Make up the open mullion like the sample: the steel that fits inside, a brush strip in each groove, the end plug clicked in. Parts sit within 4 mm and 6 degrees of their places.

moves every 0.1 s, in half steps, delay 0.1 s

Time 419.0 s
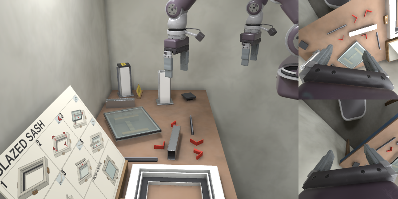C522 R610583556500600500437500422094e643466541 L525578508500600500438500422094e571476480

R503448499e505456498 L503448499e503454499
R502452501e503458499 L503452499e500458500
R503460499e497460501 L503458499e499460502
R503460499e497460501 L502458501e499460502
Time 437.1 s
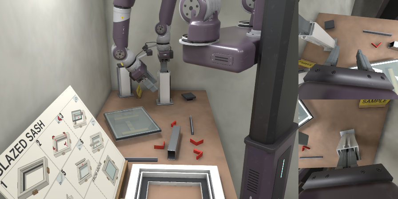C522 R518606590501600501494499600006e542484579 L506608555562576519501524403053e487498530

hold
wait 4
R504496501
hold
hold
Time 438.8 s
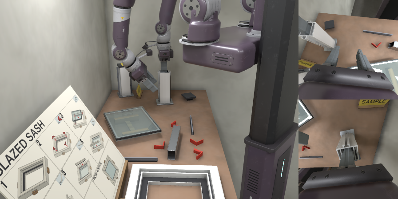C522 R518605590500600501494499600000e543483579 L506608555562576519501524403053e487498530

R503434499
R503450499500500500500
R503472499
R503488499
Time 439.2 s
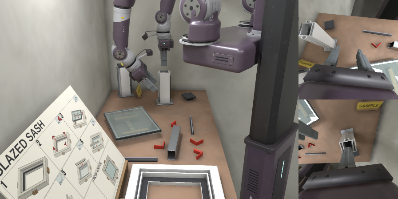C522 R518593590500600501494499600000e548473577 L506608555562576519501524403053e487498530

hold
hold
hold
B499500503
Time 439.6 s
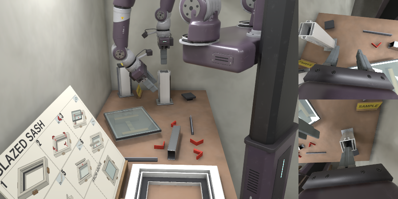C522 R518590590500600501494499600000e548472577 L506608555562576519501524403053e487498530

B494499513
B488498528
B483497542
B478496553
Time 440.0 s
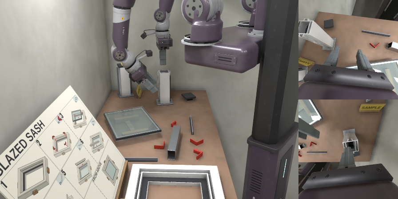C522 R516591586500600500490500599000e548471574 L506608551561576522505524403053e489498524

B473496562
B471495568
B471494571
B471494571
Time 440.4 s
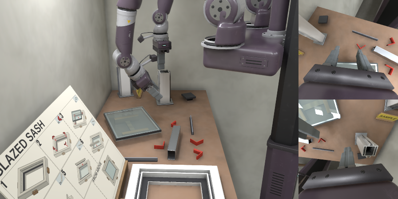C522 R513590568500600501474499597000e546471559 L509608531557576531520524405053e497498500

B471495568
B474496562
B479496551
B483497540
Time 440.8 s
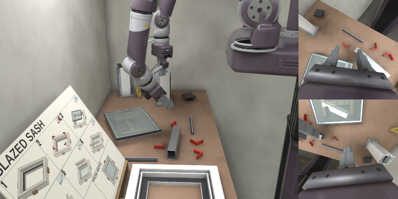C522 R514590542500600501452499588000e547472543 L518608505548576544542524412053e511498475

B489498527
B495499512
hold
hold
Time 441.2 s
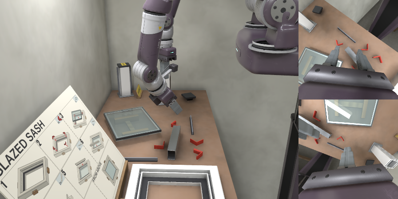C522 R516590532500600501445499583000e548472537 L523608496544576548549524416053e519498465

hold
hold
hold
hold
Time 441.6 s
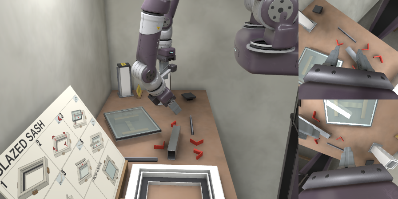C522 R515591533500600501445499583000e548472537 L522608497544576548549524416053e519498466

hold
hold
L493504491496504505492
L484508479494508511500
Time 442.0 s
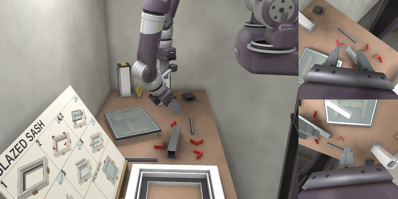C522 R515590533500600501445499583000e548472537 L522608496544576548549524416053e519498466

L474514467490512515500
L463520456485516522500
L460522453485520524500
L458524452485520524500
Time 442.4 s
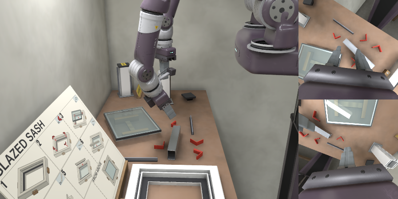C522 R515590533500600501445499583000e548472537 L516611489539584538539523411045e518497464

L456524452484520526500
L456522452482520525500
L457520450482518525500
L457522450484518526500
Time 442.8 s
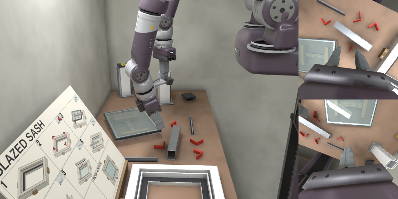C522 R515590533500600501445499583000e548472537 L508616480529593525523519404045e518498463

L456522452485520524500
L456520452483520523500
L455522454482518525500
L462526458485516522500
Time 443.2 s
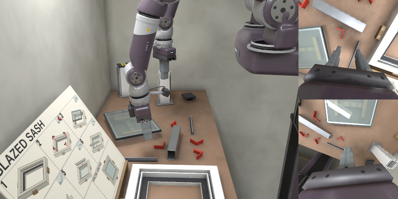C522 R515590532500600501445499583000e548472537 L496621468512599509505508400045e517500461

L474526471490512515500
L489526485494506511500
L496516494496502505500
hold
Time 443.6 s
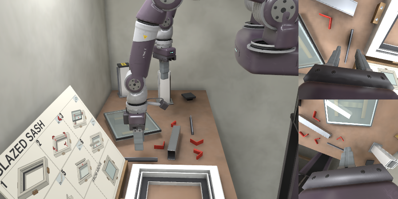C522 R515590532500600501445499583000e548472537 L490627461501600501495501400045e516505459

hold
hold
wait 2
L504498501
hold
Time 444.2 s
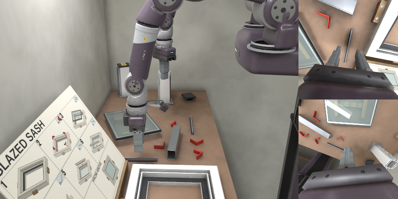C522 R515590532500600501445499583000e548472537 L490628461500600500495500400045e516506460

hold
hold
L502510501500500500482
L503526499
L503540499
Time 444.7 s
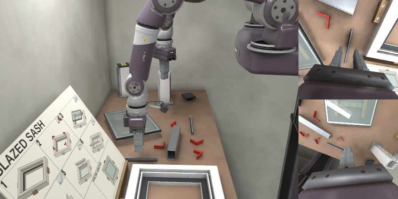C522 R515590533500600501445499583000e548472537 L490630461500600500495500400027e516507460

L501546498
L503538499
L502524501
L502510501
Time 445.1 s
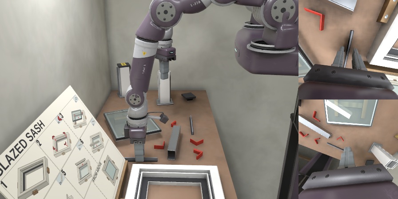C522 R515590532500600501445499583000e548472537 L490639460501600500495500400027e515516459

hold
L504498501
L504498501499502502472
hold
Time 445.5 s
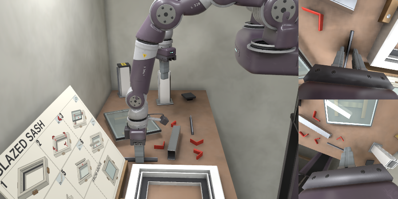C522 R515590532500600501445499583000e548472537 L490640461500600500495500400027e515517459

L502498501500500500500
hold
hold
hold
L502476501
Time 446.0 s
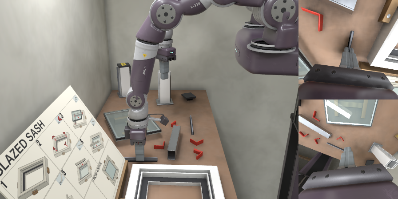C522 R515590532500600501445499583000e548472537 L490640461500600500494500400003e515517459

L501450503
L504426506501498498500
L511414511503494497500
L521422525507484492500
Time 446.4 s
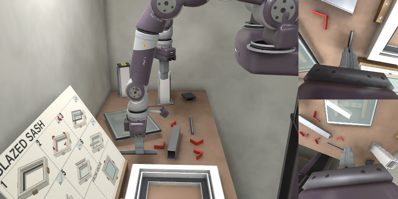C522 R515590532500600501445499583000e548472537 L490631461500600500495500400004e515508460

R504496501499500502528 L530438539512474485500
R506490502497496503500 L532446546514470484500
R508480501491490507500 L533450549515470482500
R512468502485484511500 L535450549515470482500
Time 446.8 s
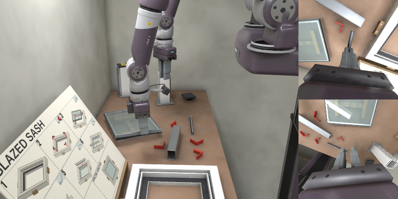C522 R516589533499600500444500583028e549471537 L495616468507599508512507401003e519495461

R516456504484478515500 L534448551516468485500
R519452505481476516500 L535450549516468485500
R520452503480476518500 L535450549517470483500
R518452503480476518500 L532448550517470483500
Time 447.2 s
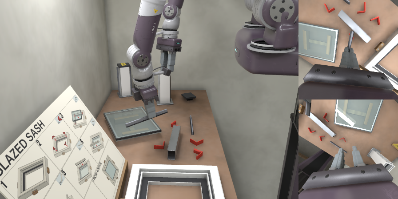C522 R519581533489599487432503573028e556462543 L502606478515597522536515408003e522486463

R518452503481476516500 L532448550514468484500
R516452502481476516500 L531450548514470484500
R516450502478476518500 L531448548517468483500
R518450503478476518500 L531448548517468483500
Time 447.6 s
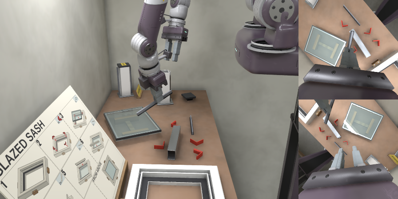C522 R522570534480593470420502560028e568456549 L508595489519591536558519421003e527479464

R519450501480476518500 L531450550514470484500
R519452501481476516500 L529450549514470484500
R520452503481476516500 L529448547516470485500
R521450501481476516500 L529448547516470485500
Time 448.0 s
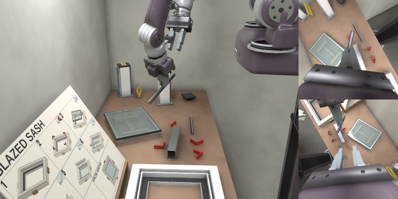C522 R525561534475585454411498546028e577452554 L514585499519585548575519437003e532472465

R520454499481476516500 L530448545516470485500
R514468490484480515500 L529448547516468485500
R507486481488484510500 L526450544514470484500
R501506475492490505500 L521458536511476487500
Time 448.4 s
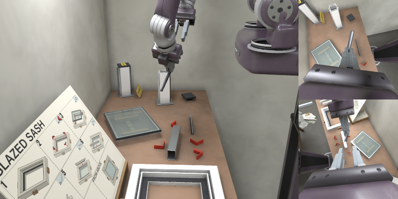C522 R529551534474574438405492530028e581451558 L520574509515577562589516458003e540465467

R495522474 L514472525510484491500
R496516483 L510484512506492496500
R500504494
hold
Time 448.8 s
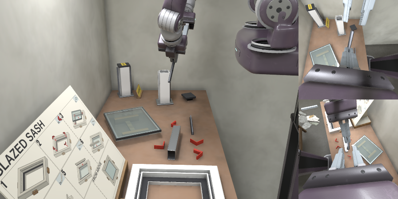C522 R529553529475570433404490525028e578454557 L524566516511571570596511475003e544462468

hold
hold
hold
R501500498 L501500498
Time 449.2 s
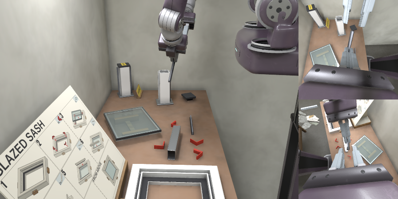C522 R529553529475570433404490525028e578454557 L524566516511571570596511475003e544462468

hold
hold
hold
R501500496
R499504491
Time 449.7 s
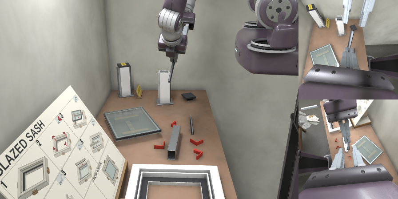C522 R529553529475570433404490525028e578454557 L524566516511571570596511475003e544462468

R497510486
R498514482
R499512485
R499508491
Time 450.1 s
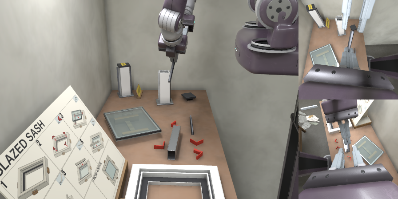C522 R528555526475570433404490525028e576455556 L524566516511571570596511475003e544462468

hold
R503500499
R503498499502500501472
R503498499
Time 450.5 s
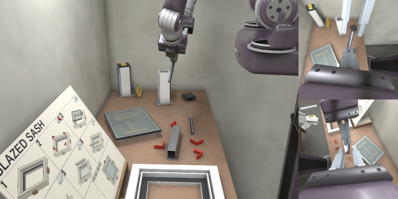C522 R527557525475570433404490525028e575456556 L524566516511571570596511475003e544462468

hold
L503500499
hold
hold
L503498499500500500525
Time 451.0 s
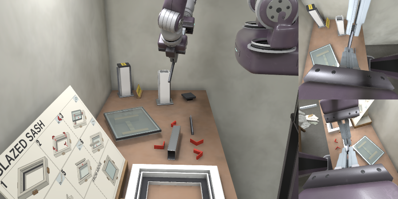C522 R527557525475571434404490525009e575456556 L524566516511571570596511475003e544462468

hold
hold
hold
hold
R503502503507502498500
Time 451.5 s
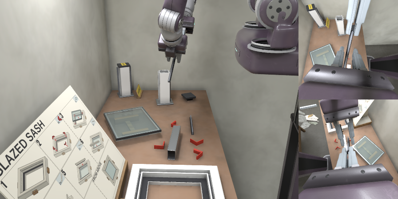C522 R527557525475571434404489525009e575456556 L524566516511571570596511475028e544462468

R503506510515504495500 L501496496
R501508522521508491500 L501486485
R496510535522514487500 L499478480
R488506549518524485500 L497492497502502501500
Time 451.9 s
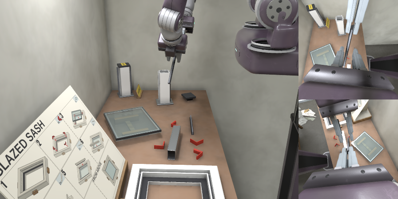C522 R527558528476578442404491528009e576454554 L524565515511571570596511475028e545461467

R485502558512530485500 L497516525502506501500
R483502564510532485500 L499540555503508499500
R482502566510534485500 L502558575503508499500
R482502566510534485500 L502564580502508501500
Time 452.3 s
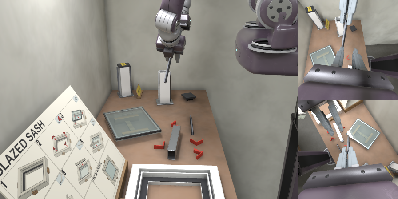C522 R524559540475586455411498546009e576452556 L523568519514569571595511471028e542464470

R483502562510532485500 L503564578503508503500
R486500561512532485500 L503564578504508501500
R486500561512532485500 L503564578504508501500
R484500560510532485500 L503564578503510503500
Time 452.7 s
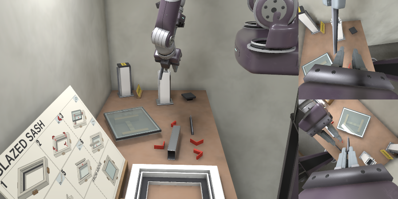C522 R520560553476591466424503565009e574452559 L523581535518569571593511465028e535479484

R485500558510534485500 L499564578503514503500
R485498556510534485500 L497566578505518504500
R487496553510532485500 L496562573505520504500
R488494549511532483500 L495550558505518504500
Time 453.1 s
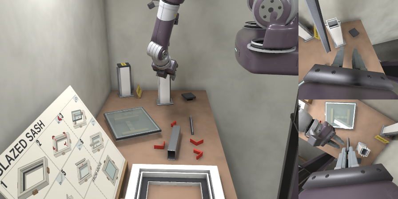C522 R516560568480596480446506584009e570453562 L522598555526567569588513454028e533497496

R491492546511532483500 L496534539503512503500
R491492546512532485500 L499516519503506503500
R491492546512532485500
R490492543511532483500
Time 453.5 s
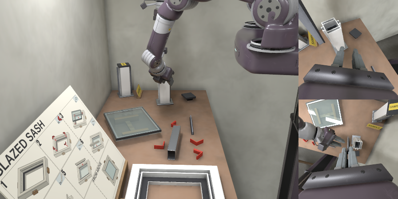C522 R513559579489599491469505595009e567455565 L521606565532566568582516446028e532509502

R491496541510530485500
R493506530508522490500
R499514515504512495500
R500510504501506496500
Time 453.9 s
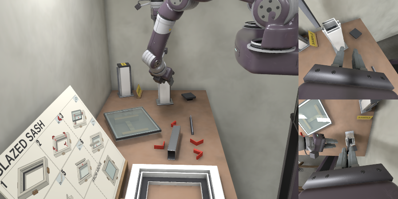C522 R511558588498600499488501599009e562459567 L521606565531566568582517446028e532509502

L503498497
hold
hold
hold
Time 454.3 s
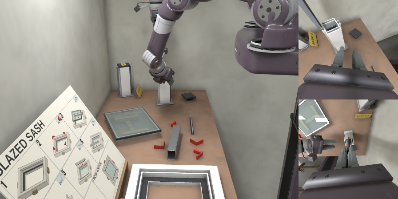C522 R510560589501600500493500600009e561461568 L522606565531566568582517446028e532509502

hold
L501498498
R502498494 L501496498
hold
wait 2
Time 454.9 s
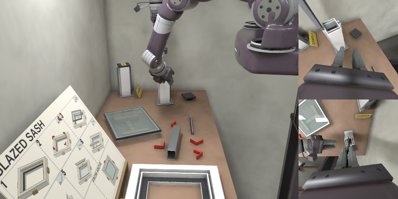C522 R510560589501600500493500600009e561461568 L521606565531566568582517446028e532509502

R501502498502500501500
R501506498
R501508498
R501510498501500498500
R501510498
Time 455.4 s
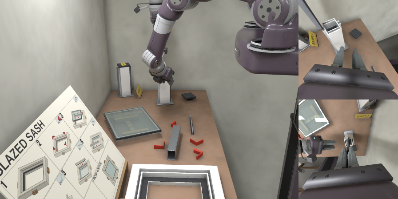C522 R510561589501600500493500600009e560461568 L521606565531566568582517446028e532509502

R501508498
R503506499
R503504497 L501498496
hold
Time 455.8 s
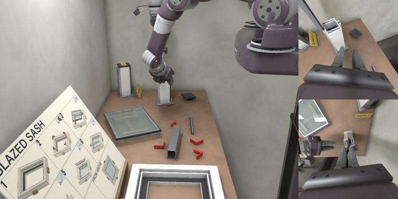C522 R510564589501600500493500600009e559463568 L521606565531566568582517446028e532509502

hold
hold
R501506498
R501518498
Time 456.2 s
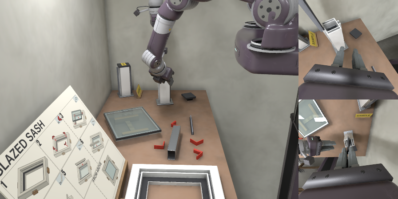C522 R510565589501600501493500600009e559463568 L521606565531566568582517446028e532509502

R503540497
R501558496
R501572498
R501578498
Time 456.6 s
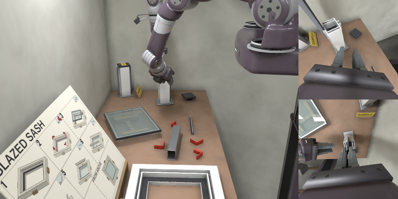C522 R510575589502600500493500600009e555468570 L521606565531566568582517446028e532509502

R503580499
R503580497
R503568497
R501550496
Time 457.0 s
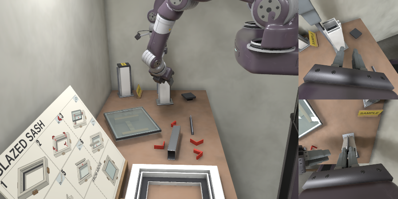C522 R510594589502600500493500600009e549480572 L521606565531566568583517446028e532509502

R501530496
R503514499
R503504499
hold
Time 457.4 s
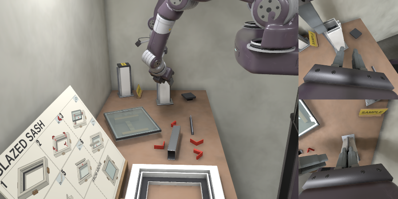C522 R510600589501600501493500600009e547486573 L521606565531566568582517446028e532509502

hold
R501498496502500501511
hold
hold
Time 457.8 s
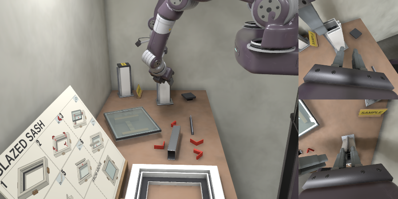C522 R510600589501600501493499600020e547486573 L521606565531566568582517446028e532509502

hold
R501496498
R501484498
R503470499
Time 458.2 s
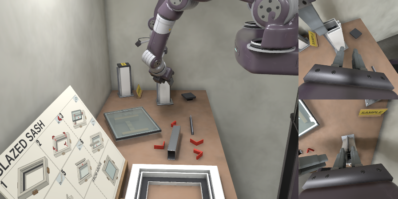C522 R510600589501600501493499600020e546486573 L521606565531566568582517446028e532509502

R503466497
R501468496
R501480496
hold
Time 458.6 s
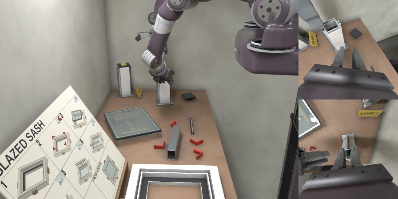C522 R510593589501600501493499600020e549481572 L521606565531566568582517446028e532509502

hold
hold
hold
B496501500
